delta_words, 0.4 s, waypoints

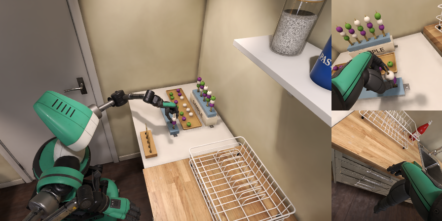R -172 896 354, 0 100 0, 100 0 8, 96, tips 15 -12 123, 21 106 124, 4 106 125, -13 107 122, -28 104 102. L 55 903 926, 28 93 -25, -85 12 -51, 13, tips 15 -25 124, 15 -64 125, 7 -44 67, -10 -41 60, -21 -41 54. Base. Camera 988, 0 67 74, 100 0 0

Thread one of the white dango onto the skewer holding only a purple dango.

R right 0 L right 1 open 4t500503500i500498500m500500500r500500500l500500499 B500500500
